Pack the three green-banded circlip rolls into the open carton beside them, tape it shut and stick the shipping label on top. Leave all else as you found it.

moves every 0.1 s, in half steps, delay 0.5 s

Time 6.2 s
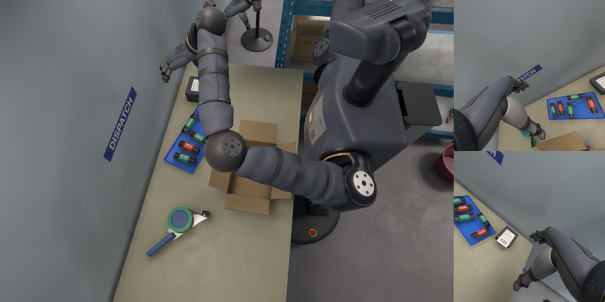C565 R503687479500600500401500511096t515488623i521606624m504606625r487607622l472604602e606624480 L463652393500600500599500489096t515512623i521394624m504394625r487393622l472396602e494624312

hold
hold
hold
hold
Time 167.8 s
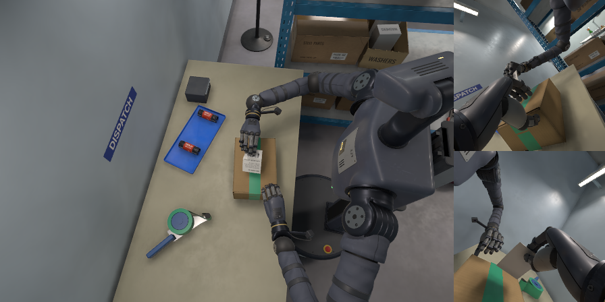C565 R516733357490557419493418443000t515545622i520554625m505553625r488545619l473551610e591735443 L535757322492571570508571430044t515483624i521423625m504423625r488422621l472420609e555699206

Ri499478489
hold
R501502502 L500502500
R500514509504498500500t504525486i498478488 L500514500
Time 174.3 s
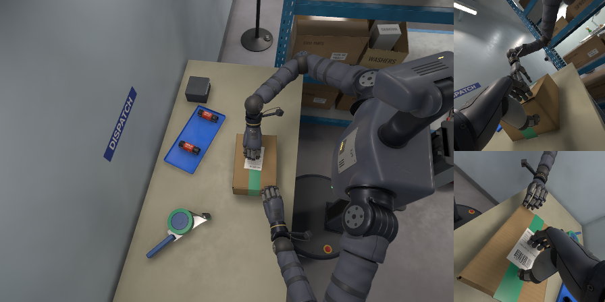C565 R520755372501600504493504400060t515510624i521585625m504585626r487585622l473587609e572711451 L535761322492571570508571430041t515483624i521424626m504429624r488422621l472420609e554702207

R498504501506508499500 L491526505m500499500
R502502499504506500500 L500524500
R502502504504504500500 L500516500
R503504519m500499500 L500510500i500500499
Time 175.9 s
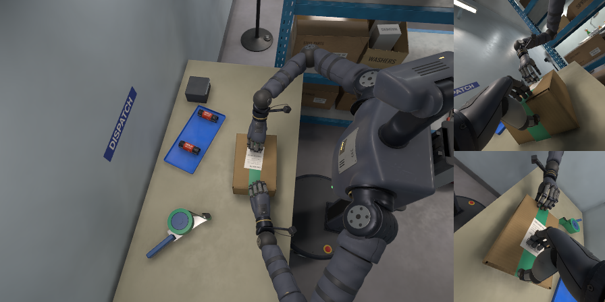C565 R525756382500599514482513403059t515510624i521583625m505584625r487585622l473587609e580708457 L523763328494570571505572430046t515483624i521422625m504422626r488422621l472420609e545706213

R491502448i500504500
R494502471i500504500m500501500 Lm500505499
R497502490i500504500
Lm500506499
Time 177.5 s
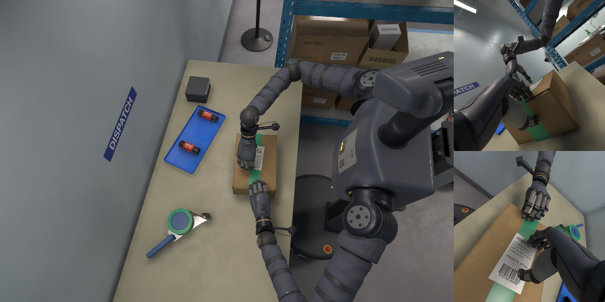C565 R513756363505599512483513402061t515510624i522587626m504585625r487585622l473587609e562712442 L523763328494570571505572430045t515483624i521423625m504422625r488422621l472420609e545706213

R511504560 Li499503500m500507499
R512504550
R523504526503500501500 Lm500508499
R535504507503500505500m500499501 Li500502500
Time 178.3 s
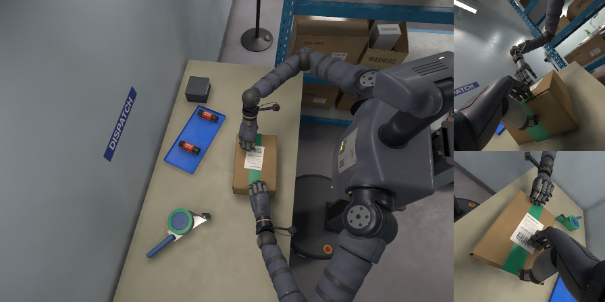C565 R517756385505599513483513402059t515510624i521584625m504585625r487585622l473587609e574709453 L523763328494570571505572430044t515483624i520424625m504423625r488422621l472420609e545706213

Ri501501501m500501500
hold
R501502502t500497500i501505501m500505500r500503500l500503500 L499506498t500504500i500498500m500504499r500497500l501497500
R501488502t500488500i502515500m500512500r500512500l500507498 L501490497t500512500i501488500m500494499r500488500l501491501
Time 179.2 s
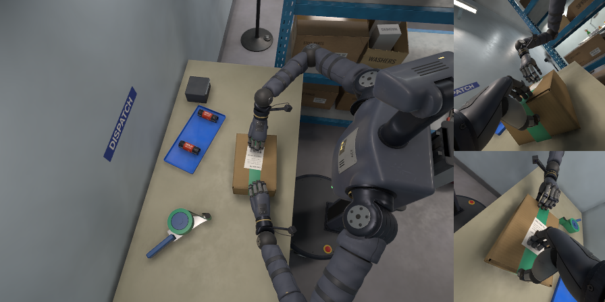C565 R526756384499599513482513403060t515509624i521584626m504585626r487585622l473588609e582708458 L523763328494570571505572430045t515484624i521423626m504423626r488422621l472420609e545706213

R484442513481490499500 L499440476
R489462508486492498500 L498458483
R493478504 L499476489
R498490501 L500490496l500501500
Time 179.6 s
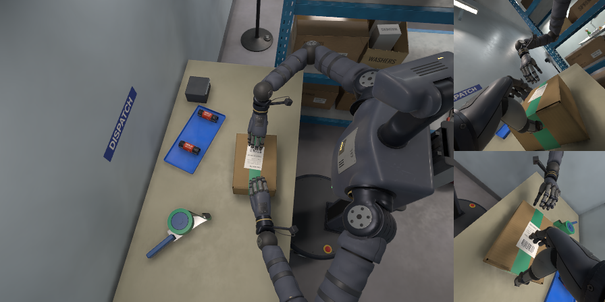C565 R525745384499599511483511402091t515494625i522602625m504599626r487600622l473597606e581705459 L523752326494571570505571429074t515498625i521407626m504410625r488408621l473409608e547698209

R500496500 L499498498
R500500500498500501500 Ll500501501
Ll500501501
hold
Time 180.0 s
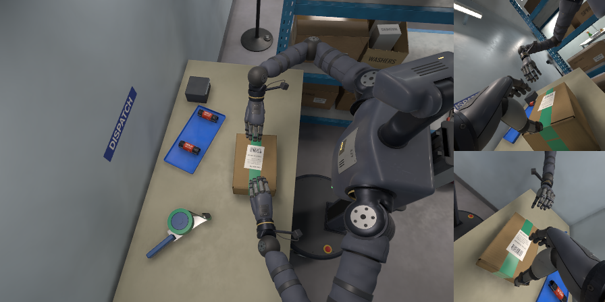C565 R522732386500600497490497401090t515494625i521599625m504600626r487600622l473597606e580701460 L522738321494571570506571429075t515499624i521408626m504408625r488408621l473406607e553688205

R500500500 Ll500499500
hold
hold
hold
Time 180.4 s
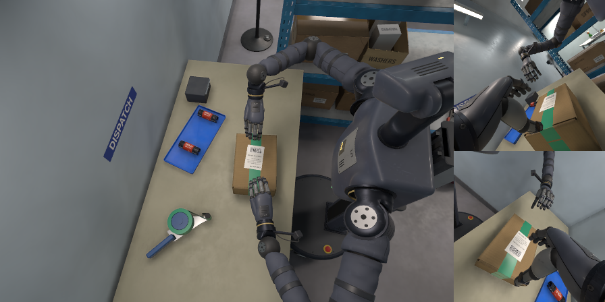C565 R521730386500600496491496400090t515494625i521599625m504600626r487600622l473597606e580701460 L522737320494571570506571430075t515499624i521408626m504408625r488408621l473407607e553688204

hold
hold
hold
hold
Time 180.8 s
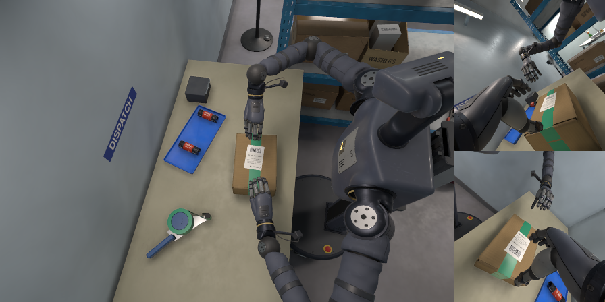C565 R521730386499600496491496401090t515494625i521599625m504600626r487600622l473597606e580701460 L522737320494571570506571430075t515499624i521408626m504408625r488408621l473407608e553688204

hold
hold
hold
hold
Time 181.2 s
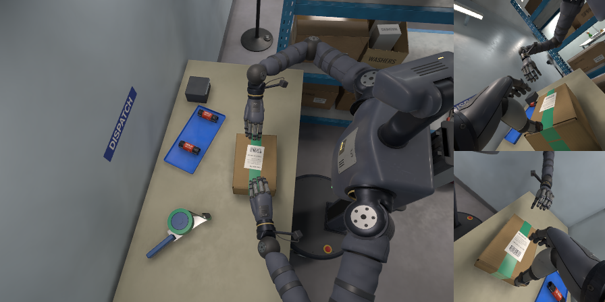C565 R521730386499600496491496401090t515494625i521599625m504600626r487600622l473597606e580701460 L522737320494571570506571430075t515499624i521408626m504408625r488408621l473407608e553688204

done
